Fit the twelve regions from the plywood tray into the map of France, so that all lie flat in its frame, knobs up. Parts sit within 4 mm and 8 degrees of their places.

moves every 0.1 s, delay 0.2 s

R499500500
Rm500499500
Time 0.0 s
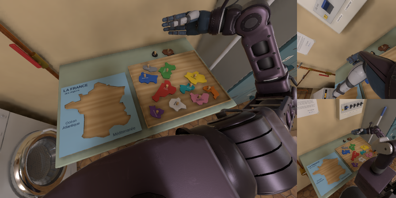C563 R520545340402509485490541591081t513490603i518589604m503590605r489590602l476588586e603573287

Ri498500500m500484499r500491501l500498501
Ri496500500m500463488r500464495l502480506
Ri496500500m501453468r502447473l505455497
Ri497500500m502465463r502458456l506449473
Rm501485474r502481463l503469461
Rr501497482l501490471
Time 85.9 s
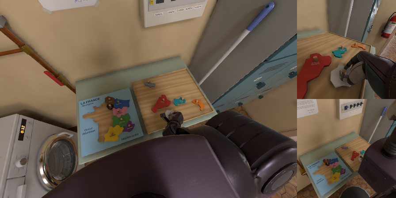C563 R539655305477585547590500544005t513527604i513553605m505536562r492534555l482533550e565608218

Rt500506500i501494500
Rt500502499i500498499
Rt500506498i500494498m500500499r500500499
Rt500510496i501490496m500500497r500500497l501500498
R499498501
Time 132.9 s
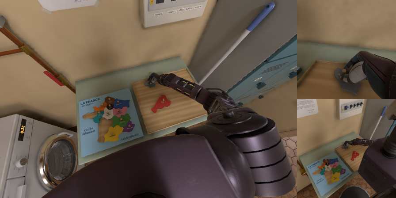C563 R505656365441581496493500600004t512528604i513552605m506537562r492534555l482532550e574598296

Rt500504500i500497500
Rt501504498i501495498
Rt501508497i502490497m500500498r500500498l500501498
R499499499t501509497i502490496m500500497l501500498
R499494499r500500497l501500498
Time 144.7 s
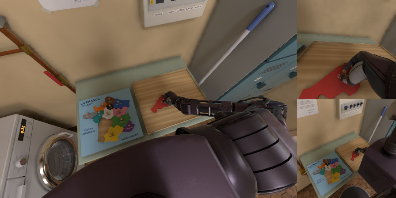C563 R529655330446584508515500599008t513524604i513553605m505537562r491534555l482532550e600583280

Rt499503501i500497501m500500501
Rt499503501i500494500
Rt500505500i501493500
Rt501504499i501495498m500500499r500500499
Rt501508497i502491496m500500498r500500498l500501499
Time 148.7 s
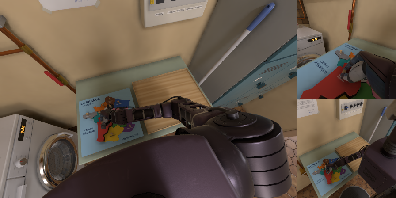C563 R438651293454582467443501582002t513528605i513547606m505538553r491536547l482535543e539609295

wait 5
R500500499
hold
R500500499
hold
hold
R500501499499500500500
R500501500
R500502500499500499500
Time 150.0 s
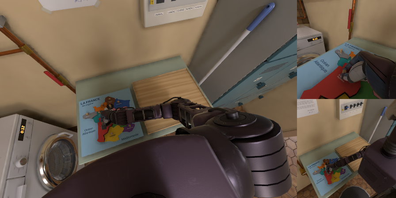C563 R439652293454582467443501582002t513528605i513547606m505538553r491536547l482535543e540609295

R500503500
hold
R500502499
hold
R499501498
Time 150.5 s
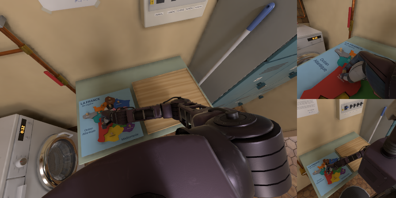C563 R439653293454582466443503582002t513528605i513547606m505538553r491536547l482535543e540609295

R498501498
R498501500
R499501501
R500501501e500498503
R500501500e500498503
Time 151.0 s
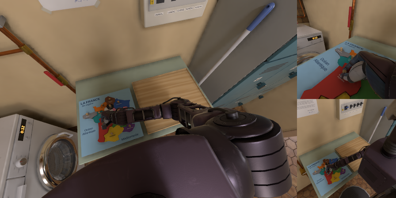C563 R439654293454582466443503582001t513529605i513548606m505538553r491536547l482535543e539609295

R500501499
R499501499
R499502499
hold
hold
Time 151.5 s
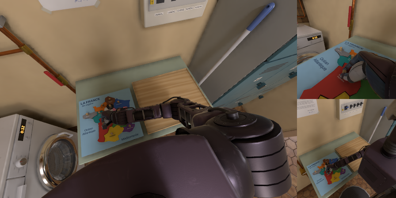C563 R439654293454582466443503582001t513529605i513548606m505538553r491536547l482535543e539609295

hold
Rt501506498i501494498
Rt499500500i500499500
Rt500498500i500502500
Rt500496500i499504500
Rt500493499i499510499m500500502r500500501l500500501
Rt500495499i499508498m500501503r501497503l500499503
Rt500499500i500504499m500500504r500498505
Ri500499500m500497505r500499503l501499504
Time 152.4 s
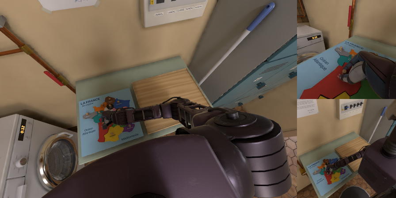C563 R439655293454582466443503582010t513523605i513554606m505538554r491536547l481535543e539609295

R499497499t500499500i500501500m500498504r500500502l500500503
R499491499t500499500m500499503r500501503
R503482502t500489500i500511500m500501503
R508473505501501500500t500477500i500522500m500500502r500500503l500500501
R518469513502501500500t500470499i500528499m500500502
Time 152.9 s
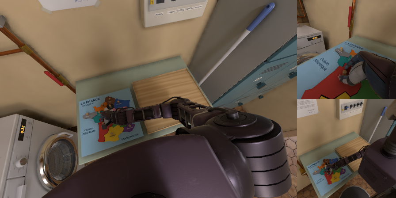C563 R439652293454582466443503582013t513521605i513558605m505536560r492534553l481534548e540608296

R532470522503501499500t500477498i500521498m500500501l501500501e532481521
R542474529e542475522
R547478532501501499500e548472518
R545481530l500499501e546472513
R539484526500501500500e540473509
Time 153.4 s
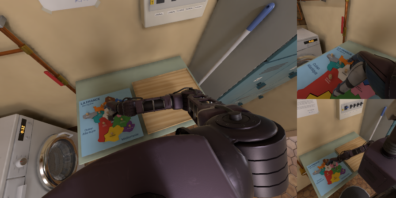C563 R454637304454584469445500583059t513490603i512587604m505536562r492534555l482534549e558598305

R531487521e532477506
R522491515500501500500e523482503
R515494510
R509496507
R505498504
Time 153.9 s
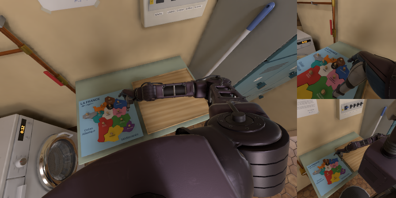C563 R471630315454584471446500584059t513489603i512587604m505536563r492534555l482533550e571588308

R502499502
hold
hold
hold
hold
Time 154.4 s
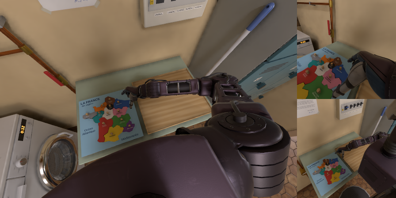C563 R474629317454584471446500584059t513489603i512587604m505536563r492534555l482533550e574585308

hold
hold
hold
hold
hold
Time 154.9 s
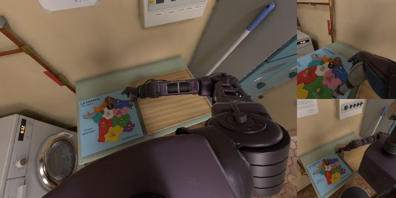C563 R474629317454584471446500584059t513489603i512587604m505536563r492534555l482533550e574586308

hold
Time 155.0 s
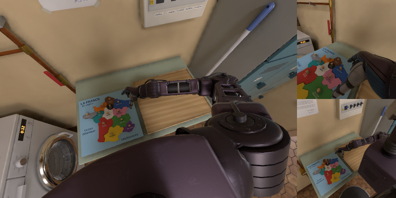C563 R474629317454584471446500584059t513489603i512587604m505536563r492534555l482533550e574586308

hold
hold
hold
hold
hold
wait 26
done
